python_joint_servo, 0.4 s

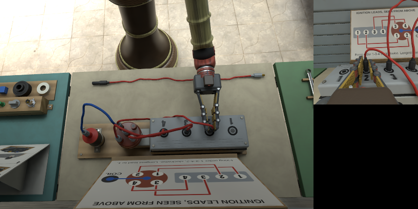R joints -12 68 32 56 32 -66 -13, 918 52 146, 96 -29 -5, -29 -96 0, 17. Torso joints 438. Camera 1055 -133 882, -34 4 -94, 31 95 -7
arm.servo_j([-0.207, 1.179, 0.550, 0.975, 0.553, -1.148, -0.223])
arm.gripper.move(0.017)
torso.move(0.438)

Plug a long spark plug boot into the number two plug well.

arm.servo_j([-0.206, 1.191, 0.548, 0.971, 0.549, -1.130, -0.222])
arm.gripper.move(0.000)
